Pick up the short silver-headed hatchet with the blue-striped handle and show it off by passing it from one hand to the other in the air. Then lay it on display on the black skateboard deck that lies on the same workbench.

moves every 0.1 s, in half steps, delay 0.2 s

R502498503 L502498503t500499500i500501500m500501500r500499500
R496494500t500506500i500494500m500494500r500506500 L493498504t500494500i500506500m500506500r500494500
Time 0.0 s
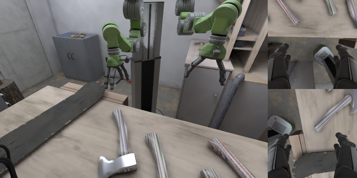C533 R476592411506598481452486414126t518426647i518574647m482574647r482426647e495564489 L577574387489599490408494538126t518574647i518426647m482426647r482574647e587527469

R488486496497498499500t500512500i500489500m500489500r500511500 L483496506498498501500t500488500i500512500m500512500r500488500
R473476486493498497500t500511500i500489500m500489500r500511500e495494491 L463494509494496501500t500489500i500511500m500511500r500489500e484528508
R459466479491496496500t500509499i500490499m500490499r500510499 L444492511492494502500t500491500i500511500m500511500r500489500e475538513
R444452471491496496500t500506500i500489500m500489500r500511500 L422490515490492504500t500494500i500511500m500511500r500489500e464534518
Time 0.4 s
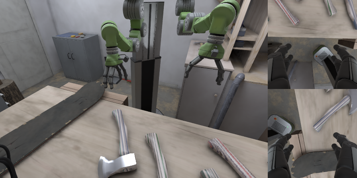C533 R474591410507598480452486413114t518435647i518565647m482565647r482435647e494564488 L574574387489599489408494538113t518565647i518435647m482435647r482565647e587527469

R432440467488494496500t500505500i500489500m500489500r500511500 L406488516488490503500t500495500i500511500m500511500r500489500e457526522
R427436465486494497500t500505500i500488500m500488500r500512500e450478446 L397490519486490504500t500495500i500511500m500511500r500489500e472512512
R425434466486494497500t500507500i500489500m500489500r500511500 L397488519486488504500t500493500i500504500m500504500r500496500
R425432466485494498500t500508500i500489500m500489500r500511500 L396486517486488504500t500492500i500504500m500504500r500496500
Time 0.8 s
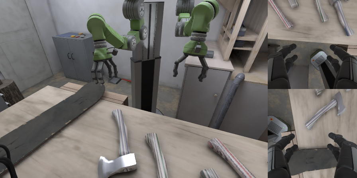C533 R461580403511596473455481413092t518444647i518552647m482552647r482448647e488558481 L557572389488597481406495532091t518556647i518449647m482449647r482551647e579535473

R425428469483494499500t500508500i500495500m500495500r500505500 L396486517486490504500t500502500
R428428474484494501500t500509500i500496500m500496500r500504500 L397488519487490506500t500494500i500517499m500517499r500483499
R427426477485494502500t500509500e447450471 L397488519487488506500t500499500i500501500m500501500r500499500e447518514
R428426479485494502500t500505500i500486498m500486498r500514498 L396488517484488505500t500495500i500502500m500502500r500498500
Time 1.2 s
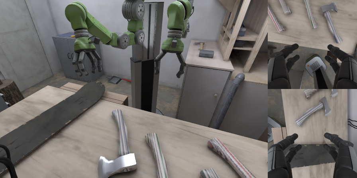C533 R445566395514592464459473413072t518454647i518541647m482541647r482459647e477551471 L534570392488595470403495525081t518551647i518454647m482454647r482546647e569538478

R427424481485496502500t500501500i500499500m500499500r500501500 L394488518484490505500i500493500m500493500r500507500
R427424484483496503500t500501500 L394488518486490504500
R429424487483496503500 L394486518486490504500
R438430491486496504500 L397486519486490504500
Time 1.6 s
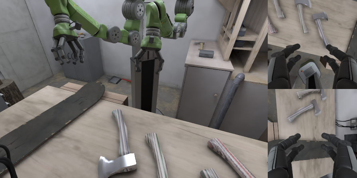C533 R429551389515588456462464415059t518460647i518535646m482535646r482465646e465540465 L512567394488591460402494517073t518546647i518457647m482457647r482543647e558541481

R449438494489496505500 L397488519487490506500
R465456496490498504500 L407488517487490506500
R478470499492498502500 L420490514489492505500
R491484501 L439490512490494504500
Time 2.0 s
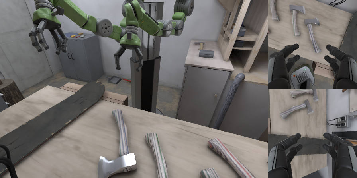C533 R416537387515584448466455417062t518461647i518539647m482539647r482461647e455531461 L489565397489586451401493510075t518546647i518455647m482455647r482545647e545538484

R499492503 L460492511492496502500
L479496508
hold
hold
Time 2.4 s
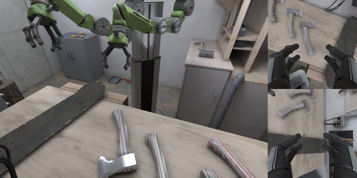C533 R414535386515583447467453418062t518461647i518539647m482539647r482461647e452528460 L477563399490583445401492506075t518546647i518455647m482455647r482545647e537534486

hold
hold
hold
R501496506
R502496508 L502498508
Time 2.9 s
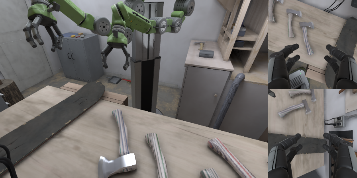C533 R414535386515583446467453418062t518461647i518539647m482539647r482461647e452528460 L477563399489583445401491506075t518546647i518455647m482455647r482545647e537534486

R502496508 L504496507
hold
hold
hold
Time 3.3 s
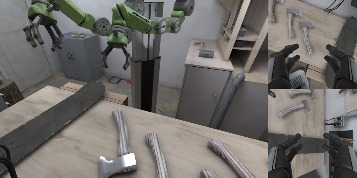C533 R414534387515583446467453418062t518461647i518539647m482539647r482461647e452528461 L477563399489583445401491506075t518546647i518455647m482455647r482545647e537534486

hold
R502502503 L503504505
R502512503e500510500 L503512505e497510499
R503522505e500522500 L500522504e496520498
R503532505e497534499 L502532503e496530498
R502540503e497542499 L502540503e497536499
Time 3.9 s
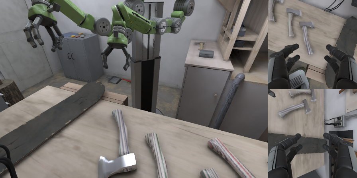C533 R414536386515583446467453418062t518461647i518539647m482539647r482461647e452529461 L477564399489583445401491506075t518546647i518455647m482455647r482545647e537535486

R501550502e497548499 L502550503e497542499
R501548502e497548499 L502548503e497544499
R500544504e496548498 L502544503e497544499
R501542506e497548499 L502542503e497542499
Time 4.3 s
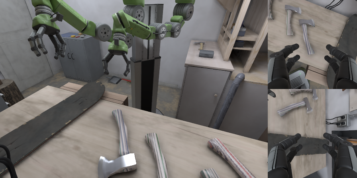C533 R414545387515583446467453418062t518461647i518539647m482539647r482461647e453538461 L477573399489583445401491506075t518546647i518455647m482455647r482545647e537543486

R501542506e497546499 L503544505e497542499
R502538503e499542498 L501540506e497538499
R502536503e498538497 L502536503e496534498
R502538503e499540498 L502538503e496536498
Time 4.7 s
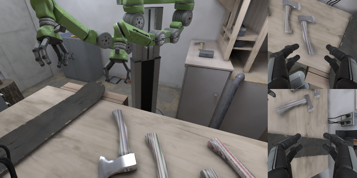C533 R414555387515583446467453418062t518461647i518539647m482539647r482461647e452548461 L477584399489583445401491506075t518546647i518455647m482455647r482545647e537554486

R502540503e497542499 L502540503e496538498
R502540503e497542499 L502540503e497538499
R502538503e497540499 L502538503e497536499
R502536503e496538498 L502536503e497534499
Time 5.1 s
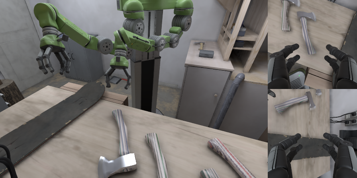C533 R414563387515583446467453418062t518461647i518539647m482539647r482461647e452557461 L477592399489583445401491506075t518546647i518455647m482455647r482545647e537562486

R502534503e496538498 L502534503e496534498
R502538503e497542499 L502540503e497538499
R500540504e497542499 L502540503e497538499
R500538504e497540499 L502538503e497536499
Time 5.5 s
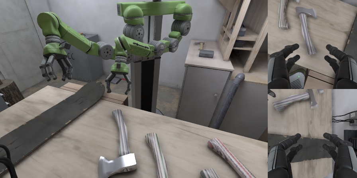C533 R414572387515583446467453418062t518461647i518539647m482539647r482461647e452565461 L477600399489583445401491506075t518546647i518455647m482455647r482545647e537570486

R502534503e497538499 L502534503e497534499
R502532503e499536498 L502534503e497534499
R502534503e499536498 L502534503e497532499
R502534503e497536499 L502534503e497530499
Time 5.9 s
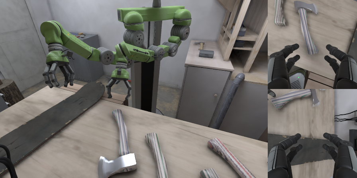C533 R414580387515583446467453418062t518461647i518539647m482539647r482461647e452573461 L477609399489583445401491506075t518546647i518455647m482455647r482545647e537579486

R502530503e496534498 L500532504e497530499
R502524503e496530498 L500526504e496528498
R500516504e495522496 L502514503e493520497
Re495510496 L502504503e495508496
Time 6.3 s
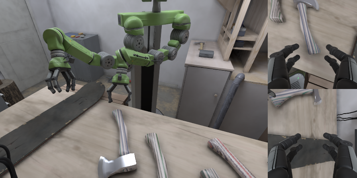C533 R414588387515583446467453418062t518461647i518539647m482539647r482461647e452581461 L477616399489583445401491506075t518546647i518455647m482455647r482545647e537586486

R502498503 Le496500498
hold
hold
hold
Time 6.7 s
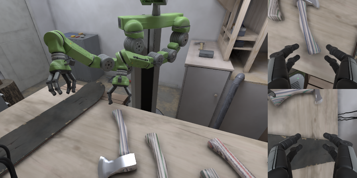C533 R414590387515583447467453418062t518461647i518539647m482539647r482461647e452583461 L477618399489583445401491506075t518546647i518455647m482455647r482545647e536589486

L502508499500498500500
L500516493
L499526484501498502500
L499534479501498502500
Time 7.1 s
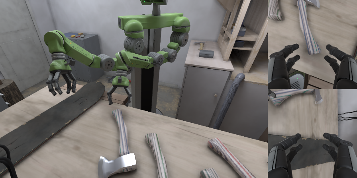C533 R414590387515583446467453418062t518461647i518539647m482539647r482461647e452584461 L477619399490583445401491506075t518546647i518455647m482455647r482545647e536590486

L499538479
L497534480500498500500
L499526484
L500520488
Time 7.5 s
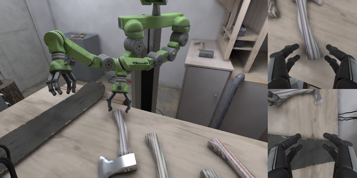C533 R414590387515583446467453418062t518461647i518539647m482539647r482461647e452584461 L476627394490583446400491504075t518546647i518455647m482455647r482545647e536589483

L501516494
L501510497
hold
hold
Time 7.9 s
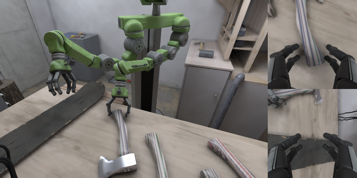C533 R414590387515583446467453418062t518461647i518539647m482539647r482461647e452584461 L476631391491583446400491504075t518546647i518455647m482455647r482546647e535587481

hold
Lt500498500i500503500m500503500r500497500
Lt500496500i500505500m500505500r500495500
Li500505500m500505500r500495500
Lt500496499i500505500m500505500r500495500
Lt500496500i500505500m500505500r500501500
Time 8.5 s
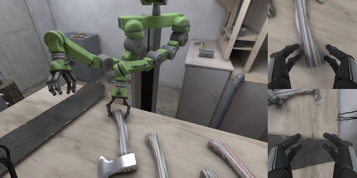C533 R414590387515583446467453418062t518461647i518539647m482539647r482461647e452584461 L475632391491583445400491504071t518544647i518457647m482457647r482544647e535586481

Lt500495500i500505500m500505500r500501500
Lt500495500i500505500m500505500
Lt500495500i500505500m500505500
Lt500495500i500505500m500505500
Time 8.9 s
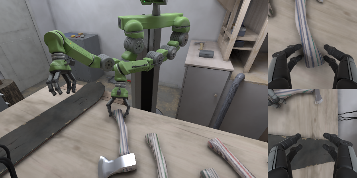C533 R414590387515583446467453418062t518461647i518539647m482539647r482461647e452584461 L475632391491583445400491504060t518539647i518463647m482463647r482542647e535586481

Lt500495500i500501500m500505500
Lt500495500i500499500m500505500
Lt500494500i500499500m500505500
Lt500495500m500501500
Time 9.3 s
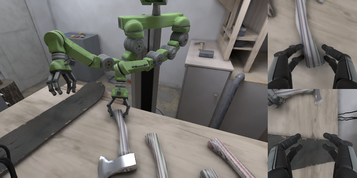C533 R414590387515583446467453418062t518461647i518539647m482539647r482461647e452584461 L475632391491583445400491504050t518532647i518466647m482468647r482543647e535586481

Lt500494500
Lt500494500
Lt500494500
Lt500494500
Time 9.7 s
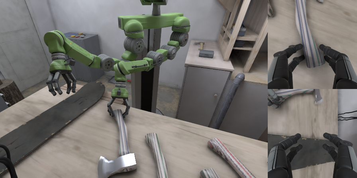C533 R414590387515583447467453418062t518461647i518539647m482539647r482461647e452584461 L475632391491583445400491504045t518526647i518465647m482470647r482543647e535586481

Lt500494500
Lt500494500
Lt500497499i500506499m500507499r500494500
Lt500494497i500512498m500514497r500488499
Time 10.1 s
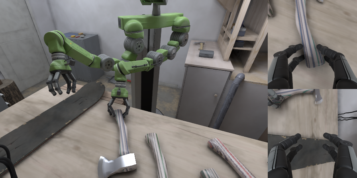C533 R414590387515583446467453418062t518461647i518539647m482539647r482461647e452584461 L475632391491583445400491504037t518518647i518465647m482470647r482543647e535586481

Lt500491496i500517497m500519495r500484498
Li500514497m500517495
Lt500492496i500515496m500517495r500483497
Lt500490496i500516496m500518494r500480497
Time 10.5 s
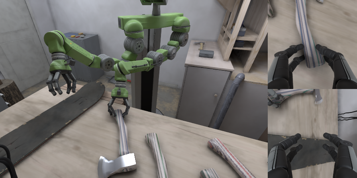C533 R414590387515583446467453418062t518461647i518539647m482539647r482461647e452584461 L475632391491583445400491503029t519515646i518469646m482472647r482541647e535586481

Lt499490496i500517496m500520494r500479497
hold
L503500505503502501500
L512500512503506501500
L521500520503512501500
L537500534502518499500
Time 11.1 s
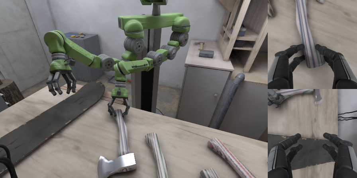C533 R414590387515583446467453418062t518461647i518539647m482539647r482461647e452584461 L475632391491583445400491503028t519514645i518470646m482473646r482541647e535586481

L552500546502522499500
L561500554502526499500
L562500556503526498500
L562500556503526498500
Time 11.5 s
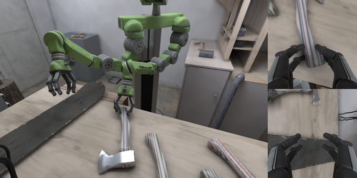C533 R414590386515583447467453418062t518461647i518539647m482539647r482461647e452584461 L484632397483583447402491516026t519514645i518471646m482473647r482541647e542599485

L564502554504526500500
L564502554503524501500
L563502553503522498500
L563502553503520498500
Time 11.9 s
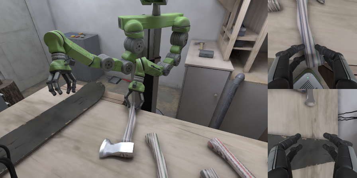C533 R414590387515583447467453418062t518461647i518539647m482539647r482461647e452584461 L496631408474583451406491533025t519513645i518472646m482473647r482540647e554611493

L563500553503520498500
L563498553502520499500
L563498553502518499500
L563498553502516499500
